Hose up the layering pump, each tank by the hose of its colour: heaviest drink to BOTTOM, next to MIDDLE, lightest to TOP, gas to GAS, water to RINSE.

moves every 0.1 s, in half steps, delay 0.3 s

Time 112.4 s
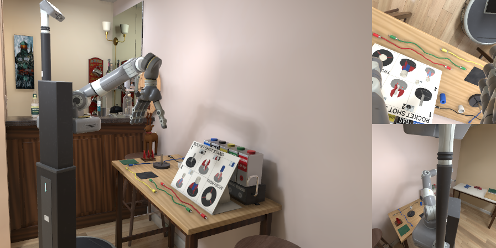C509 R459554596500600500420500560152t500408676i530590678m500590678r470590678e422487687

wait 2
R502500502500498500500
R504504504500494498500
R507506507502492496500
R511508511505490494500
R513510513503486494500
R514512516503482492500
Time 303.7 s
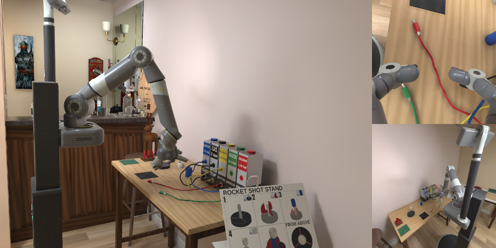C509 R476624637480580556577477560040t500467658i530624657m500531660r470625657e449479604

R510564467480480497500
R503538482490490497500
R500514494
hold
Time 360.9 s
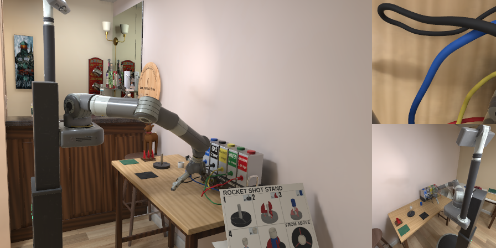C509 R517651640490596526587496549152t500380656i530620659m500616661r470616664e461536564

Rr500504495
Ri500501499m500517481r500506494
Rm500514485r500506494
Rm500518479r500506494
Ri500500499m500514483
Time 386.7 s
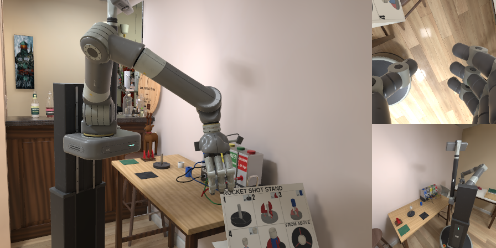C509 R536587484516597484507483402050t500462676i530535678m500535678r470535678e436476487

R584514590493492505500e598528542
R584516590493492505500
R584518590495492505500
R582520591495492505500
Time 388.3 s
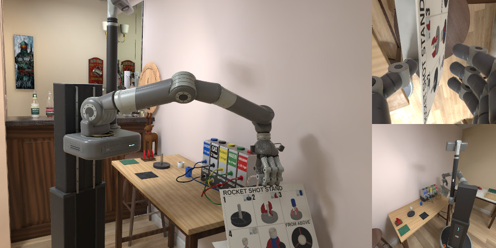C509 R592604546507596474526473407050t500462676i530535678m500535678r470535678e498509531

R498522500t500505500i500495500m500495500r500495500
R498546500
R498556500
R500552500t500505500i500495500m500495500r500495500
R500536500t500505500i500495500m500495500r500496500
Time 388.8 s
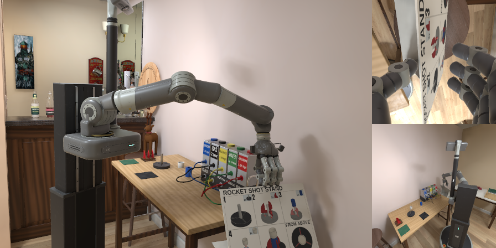C509 R592606545507596474526473407049t500463676i530535678m500535678r470535678e498509531

R498518500r500496500
R500506498t500505500i500495500m500495500r500496500
Rt500504500i500495500m500495500r500496500
Rt500504500r500496500
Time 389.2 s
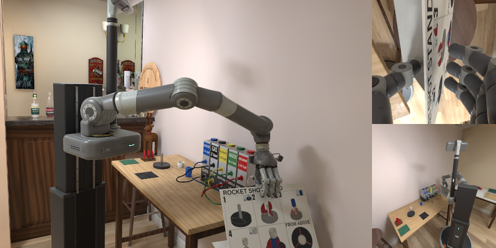C509 R592617546507596474526473407035t500470676i530527678m500527678r470528678e500515531

Rt500504500i500495500m500495500r500496500
Rt500504500i500495500m500495500r500496500
Rt500504500r500496500
Rt500504500i500495500m500495500r500496500
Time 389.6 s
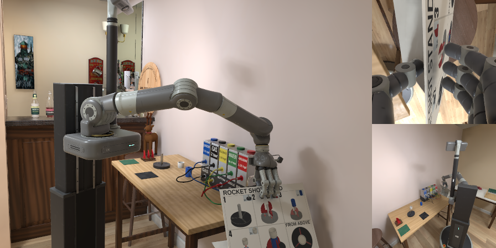C509 R592618545507596474526473407025t500474676i530522678m500522678r470523678e500516531

Rt500504500i500495500m500495500r500496500
Rt500504500r500496500
Rt500504500i500495500m500495500r500496500
Rt500504500i500495500m500495500r500496500
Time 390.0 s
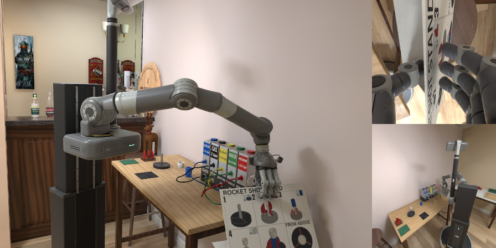C509 R592618545507596474526473407016t500478676i530517678m500517678r470519678e500516531

Rt500504500i500495500m500495500r500496500
Rt500504500i500495500m500495500r500496500
Rt500504500i500496500m500495500r500496500
Rt500504500m500500499r500496500
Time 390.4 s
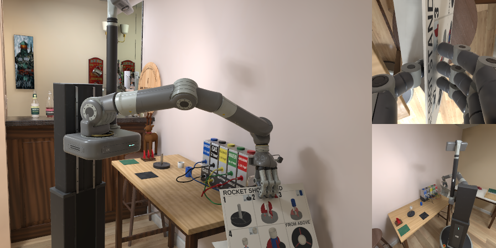C509 R592618545507596474526473407006t500482676i530512678m500512678r470515678e500516531

Rt500499500i500500499m500501499r500495500
R500500500t500503499i500497499m500497499r500499500
R501494494500498500500t500510496i500494498m500492498r500496498
R504490485t500517492i500490496m500489496r500493496
R509484475t500519491i500490496m500489496r500491496
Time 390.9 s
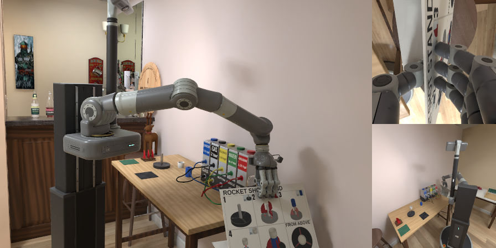C509 R592618545507596474526473407003t500484676i530509678m500511678r470510679e500515531

R510480467t500519491i500490496
R511476460
R513476456
R514478452e500510486
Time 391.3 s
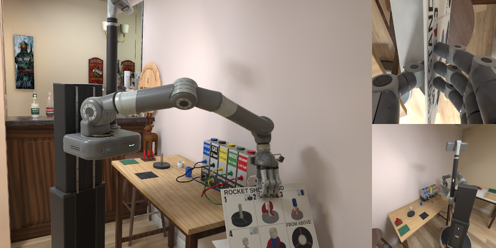C509 R593616542508596474527473408000t500486675i530507678m500508678r470509677e500515530

R514482452
R514486452
R513482456
R511456460t500516492m500489495
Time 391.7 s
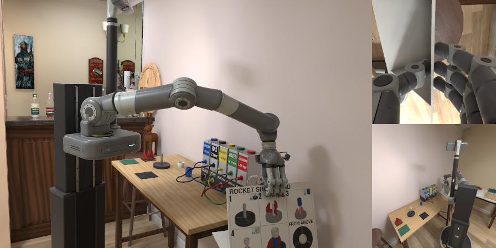C509 R596611531507596474527473407000t500487675i530507678m500508678r470509678e499516527

R510426467
R501410478500502500500
R490410487500506500500
R468422488500516500500e476446485
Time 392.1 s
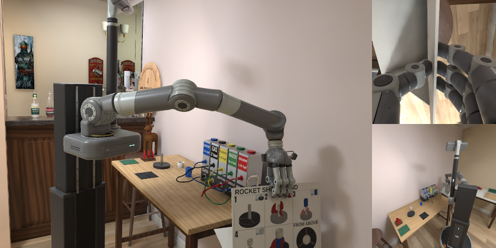C509 R599604522508596475527473408000t500487675i530507678m500508678r470509678e498514526

R445438483500528500500e466442470
R431456476500534502500
R425468477500536502500
R423478483500538502500
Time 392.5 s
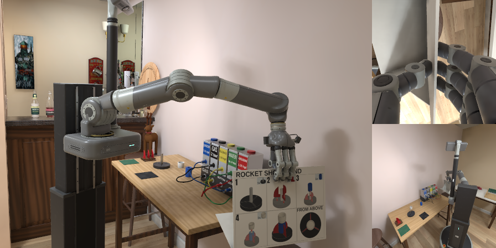C509 R595586519506596474519473405000t500487675i530507678m500508678r470509678e493502523

R420482488500540502500
R419486498500538502500
R418490508500536502500e457460477
R418492518502536502500
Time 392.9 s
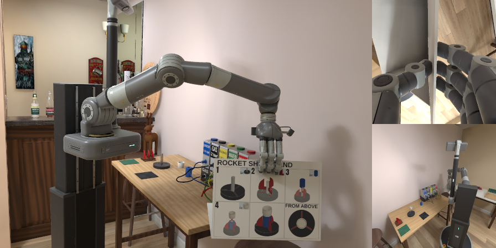C509 R578579514499596473492473404000t500487675i530507678m500508678r470509678e483490516

R419492526502536502500
R422494536500532502500t500516493m500488495r500491496
R423496542500530502500e465466496
R425498548502530502500e465470496
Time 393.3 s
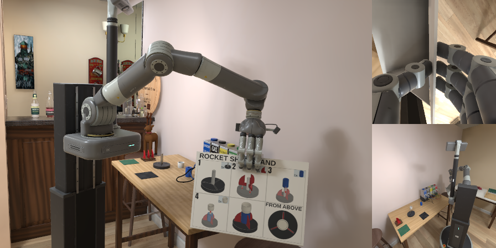C509 R563578515492596475469474409000t500487675i530507678m500508678r470509678e475483513

R428498549502528502500e468470502
R428498553500526502500e470472506
R429500557500526502500
R431500559502524502500
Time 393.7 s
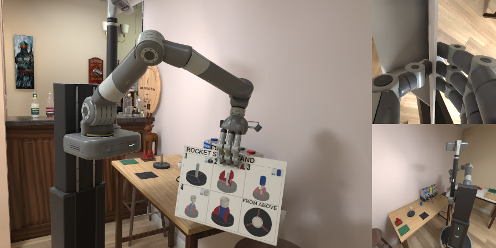C509 R543577525486597478446474420000t500487675i530507678m500508678r470509678e465472512

R433500561502522500500
R433500563502522500500e477478511
R436500566502520502500e481482508
R438500566502518502500e484482514
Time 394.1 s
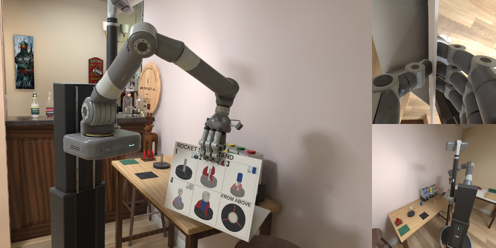C509 R528577537482596481432474431000t500487675i530507678m500508678r470509678e458466515

R440500570500516502500e486484518
R442500572500514500500e490486519
R445500575502512500500m500487494
R447502575502508502500
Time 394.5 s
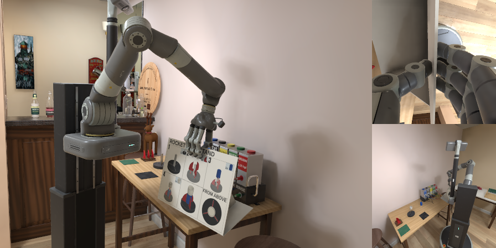C509 R513577551480597484423474442000t500487675i530507678m500508678r470509678e454462518

R447504575502508502500e492476549
R447506573502508502500e481464573
R444508571502506500500e476464580
R447510561502504500500e473468578
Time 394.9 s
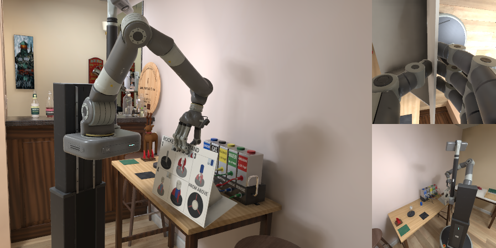C509 R501578568478596485418474448000t500487675i530507678m500508678r470509678e452457526

R454510550502504500500e471472578
R459510545e471476574
R461510541e472484566
R462512537e475488558
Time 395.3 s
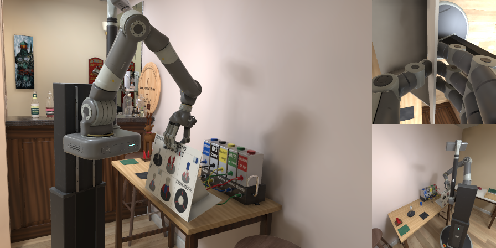C509 R489581582477596486416474452000t500487675i530507678m500508678r470509678e447450543

R469510528e478492547
R476508521500502500500e482494534
R485504512e490498519
Re495498507
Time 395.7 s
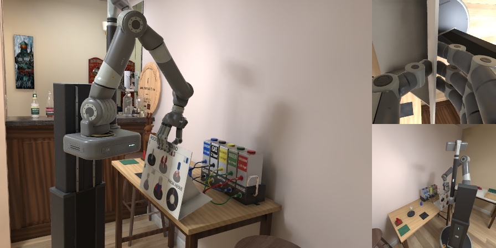C509 R480584591477597487416474453000t500487675i530507678m500508678r470509678e441447556

hold
hold
R506510503e511504511
R513524506e523508523
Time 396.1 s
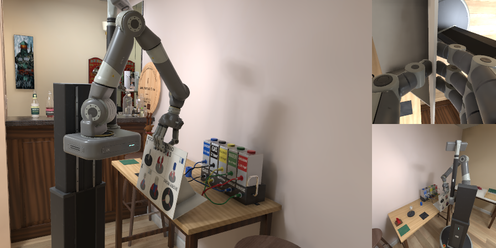C509 R478585593477596487415474453000t500487675i530507678m500508678r470509678e440447558

R515532508e526512529
R513532508e524512527
R511522507e519510522
R511514507e514508516
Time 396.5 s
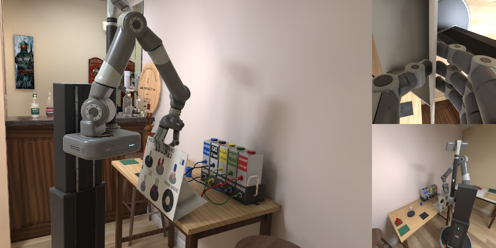C509 R479588594477596487416473454000t500487675i530507678m500508678r470509678e445449563

R517510510e516510512
R524508515t500515493m500486493r500492496e521512509
R530508516e526514511
R532510518
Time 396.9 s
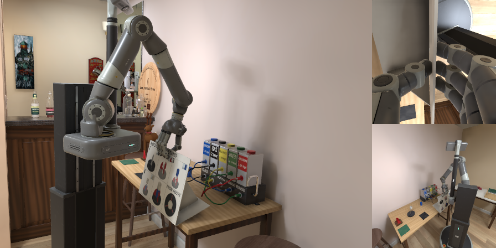C509 R482593596477596487416473453000t500487675i530507678m500508678r470509678e449451567

R532512518
R531512518
R530512516e523516519
R530512516e518514528
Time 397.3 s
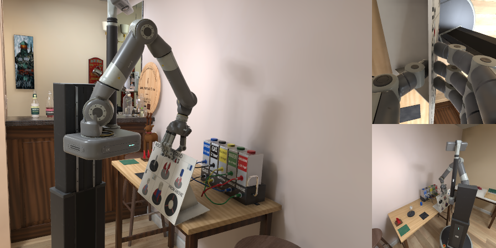C509 R489595600477596487416473453000t500486675i530507678m500507678r470509677e455454569

R537508522e516516530
R543502525e514518531
R548500526i500492497m500487494r500494498e513518537
R550500528e518520532
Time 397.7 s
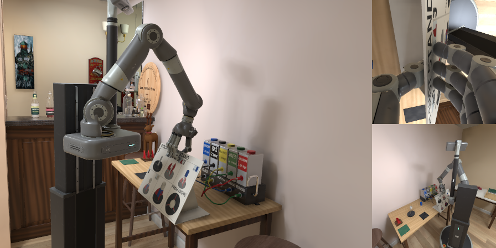C509 R495597603477596487416473454000t500486676i530506678m500507678r470509677e458457573

R548500528e523522521
R546500527
R541500523
R535500520
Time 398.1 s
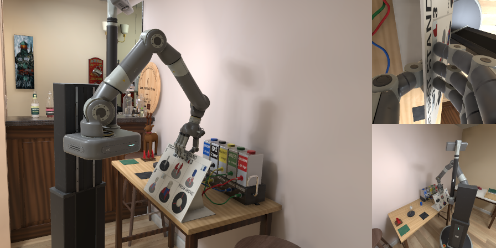C509 R507597610476596487416473454000t500486676i530506678m500507678r470509677e464463582

R526500515
R520500512
R511500507
hold
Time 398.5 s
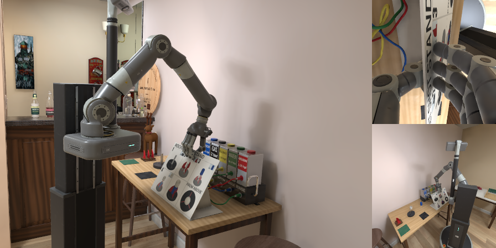C509 R515597615476596487416473454000t500486676i530507678m500507678r470509677e468467584

hold
R504498501502500498500
R508494503503500496500
R517494508503500494500
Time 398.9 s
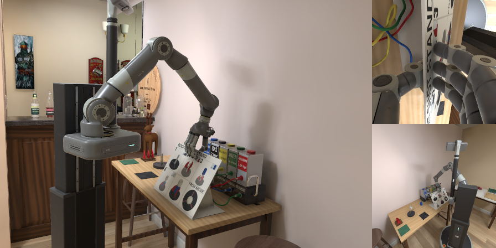C509 R517597616477596487415473454000t500485676i530507678m500507678r470508677e469468585

R526496515505500493500
R531498518505500493500
R533498518505500493500
R532496518505498491500t500518492i500491496r500496498
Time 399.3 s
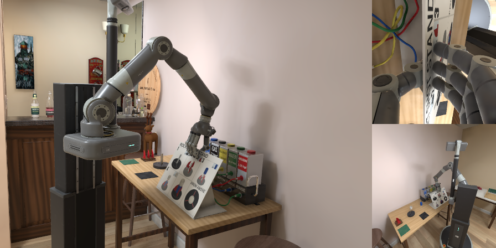C509 R521597618480597489414477454000t500485676i530507678m500507678r470508677e469468585

R532496516505498491500
R530498514505500491500
R526500513505500491500
R522500511505500491500e496502513
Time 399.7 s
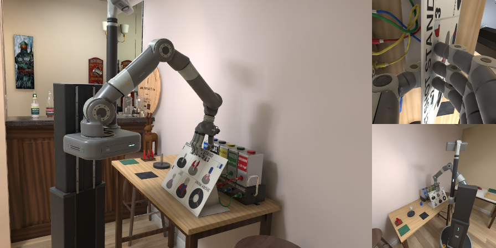C509 R527596622484598491414482453000t500485676i530508678m500507678r470508677e470469586

R515500508505500491500e494500517
R509502505
R506502499
R504502498
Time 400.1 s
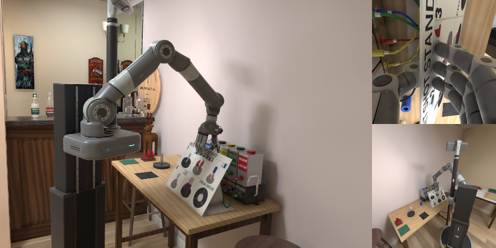C509 R532597625489599494412488453000t500485676i530508678m500507678r470508677e471471588

hold
hold
R502506500500500500500t500510496i500495498m500493497r500498500
Rt500501500i500499500m500499500r500499500
Rt500498500i500502500m500501500r500502500
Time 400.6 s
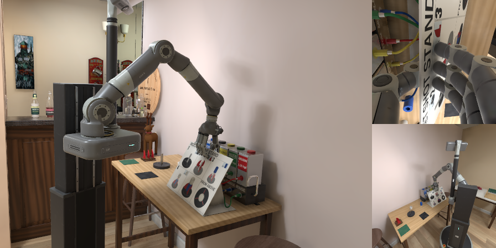C509 R533597625490599495412489453000t500485676i530508678m500507678r470508677e471471589

Rt500497500i500503500m500502500r500503500
Rt500496500i500504500m500504500r500504500
Rt500493499i500511500m500510500r500509500
R500504498t500486499i500519499m500520499r500519500
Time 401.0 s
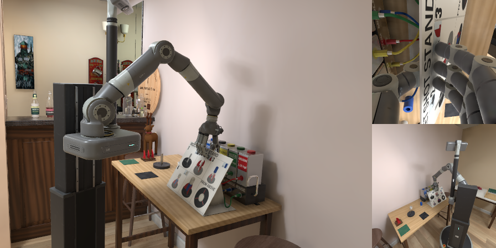C509 R533597625489599494412488454002t500483677i530509679m500509678r470509677e471471589

Rt500479499i500527499m500529499r500524500
Rt500480500i500523500m500523500r500524501
Rt500486500i500514500r500515501
Ri500505500
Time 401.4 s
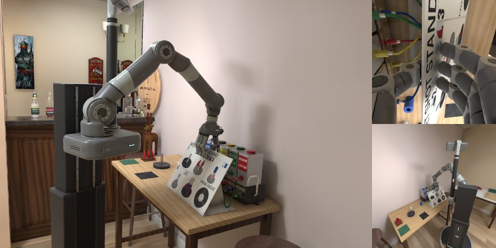C509 R534598625490599495412489454024t500475676i530523678m500522678r470521677e471471589

R500498500
R502486500
R504468501
R510448499
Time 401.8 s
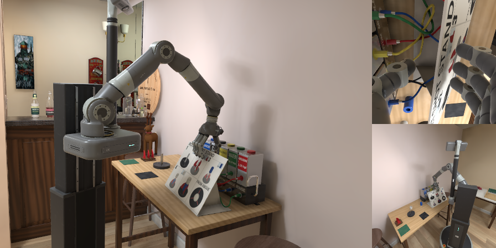C509 R533598625490599495412489454059t500458676i530541678m500540678r470540678e471471589

R517434492502500498500
R533424474501498496500
R551418453503496494500
R564432434503496494500
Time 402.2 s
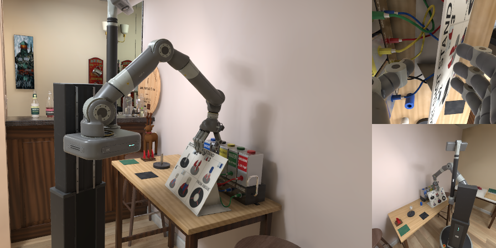C509 R535589625490599495412489453060t500458676i530540678m500541678r470540678e468468587

R573448420503498494500
R576462418503498494500
R574468418503498494500
R562476430503498496500
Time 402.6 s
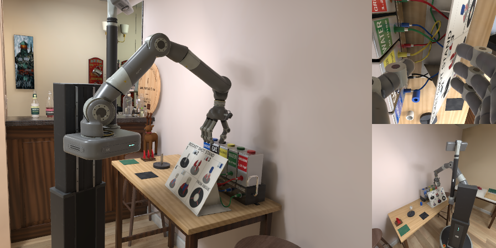C509 R547573614495600497413495451060t500458676i530540678m500541678r470540678e468465579

R546484448501498496500
R525492473
R507498493
hold
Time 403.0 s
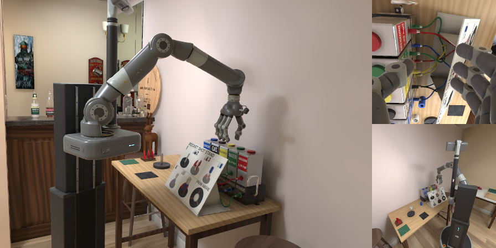C509 R563567598499600500414499450060t500458676i530540678m500541678r470540678e473467573

hold
R480506519500502500500t500505500i500496500m500496500r500496500
R457516540498504502500i500490500m500490500r500495500
R432524565499506504500t500505500i500495500r500495500
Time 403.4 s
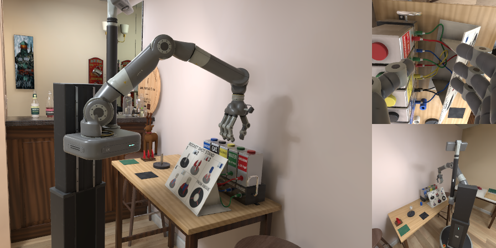C509 R565566596500600500414500449060t500458676i530540678m500541678r470540678e473468573

R415532579497508506500t500506500i500495500m500496500r500495500e471482526
R409538582495508507500t500506500i500497500m500497500r500495500
R413544579497508508500t500504499i500498500m500499500r500498500
R420562572497510510500t500511497i500493499m500494499r500494499
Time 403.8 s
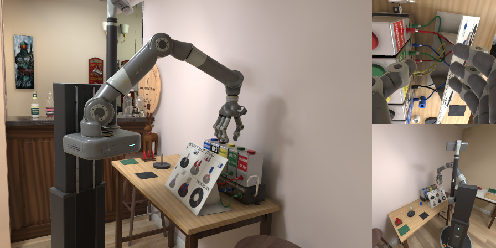C509 R556570604498600499412498452049t500461676i530534678m500533678r470536678e469465576

R435582557497510508500t500504499i500498500m500499500r500498500
R458582532499506506500t500509498i500496499m500496499r500495499e509524539
R479568509t500497501i500502500m500502500r500501500e507524537
R492538499500502500500m500502500r500501500e503514522
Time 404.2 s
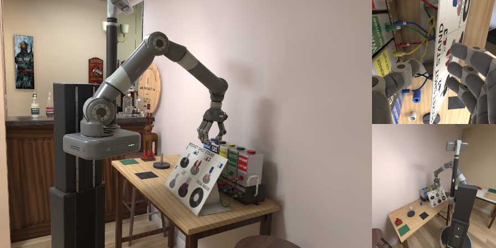C509 R536580621492600496409491458040t500467675i530531678m500531678r470532678e465464584

R498512498i500502501m500502501e501504508
hold
hold
R500510498t500503500i500496500m500497500r500496500
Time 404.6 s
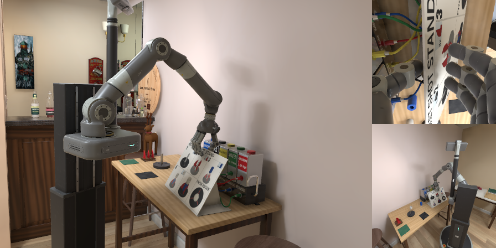C509 R530595625490599495408488462037t500470675i530530677m500530677r470530678e466469591

R500520500t500504500i500495500m500495500e505508511
R500516500i500495500r500496500e503508512
Rt500504500i500495500m500496500r500496500e500504504
Rt500504500i500495500m500495500r500496500
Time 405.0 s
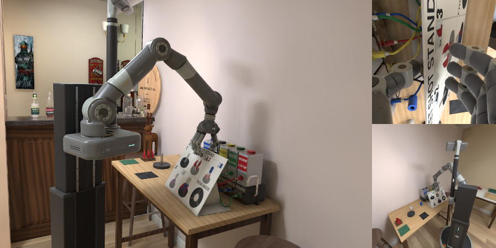C509 R530597625489599495408489462037t500469675i530529678m500529678r470529678e467469592

R500498498t500504500i500495500r500496500
Rt500504500i500495500m500496500r500496500
Rt500504500i500495500m500495500r500496500
Rt500504500i500495500r500496500
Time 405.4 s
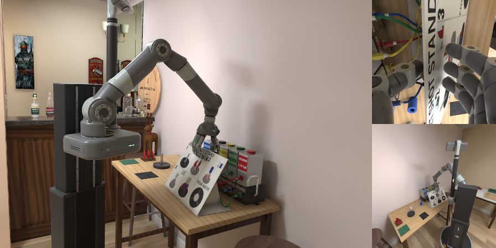C509 R530598625490599495408489462027t500474675i530523678m500524678r470524678e467470593

Rt500504500i500495500m500495500r500496500
Rt500504500i500495500m500495500r500496500
Rt500504500i500495499m500495500r500496500
Ri500500499m500501500r500496500
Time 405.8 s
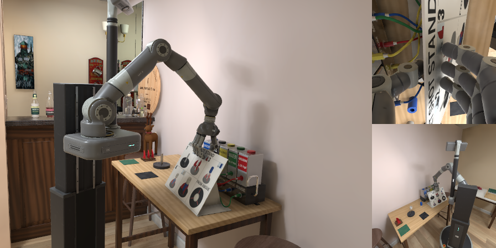C509 R530598625490599495408489462018t500478675i530518678m500519678r470520678e467470593

Rt500504501m500501500r500496500
Ri500501500r500501500
Rt500504500
Rt500505500i500501501
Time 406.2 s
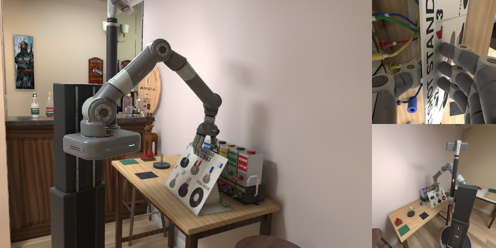C509 R530598625490599495408489462011t500482675i530515678m500516678r470517678e467470593

Rt500505500r500499500
Rt500505500r500499500
Rt500501500i500499500m500499500
Rt500505498i500496499m500496499r500496499
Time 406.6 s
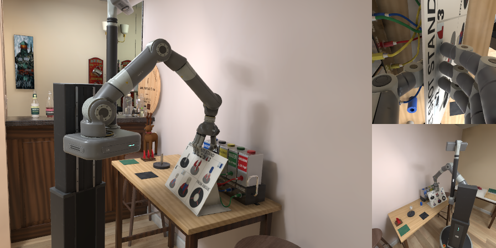C509 R530598625490599495408489462008t500486676i530517678m500517678r470518678e467470593

R502498502t500511494i500492497m500493497r500493497
R506496503500498500500t500516491i500489496m500490496r500490496e499504510
R513496506e500508516
R519494510500498500500t500516492i500490496m500491497r500491497e502510516
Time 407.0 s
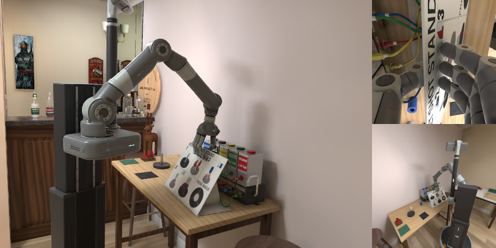C509 R530598625490599495408489462005t500489676i530516678m500517678r470518678e467470593

R522496511502496500500e505512511
R522498511i500490496e509512507
R521498509500498498500
R521498509500496498500
